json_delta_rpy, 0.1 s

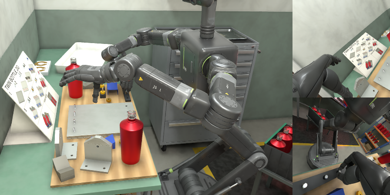R 338 -245 41, 0 0 -100, -70 71 0, 0, tips 15 37 124, 17 56 126, 7 44 66, -9 41 58, -21 39 53. L 569 270 308, 37 -28 -89, -80 40 -46, 96, tips 15 12 123, 21 -106 124, 4 -106 125, -13 -107 122, -28 -104 102. Base. Camera 545 1196 762, -19 -87 -46, -98 19 5

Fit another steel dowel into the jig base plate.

{"right": {"position": {"x": -0.2, "y": 3.0, "z": 9.4}, "rotation": {"roll": 0.0, "pitch": 0.1, "yaw": -0.5}, "middle": {"middle_x": 0.0, "middle_y": 0.0, "middle_z": -1.4}}}
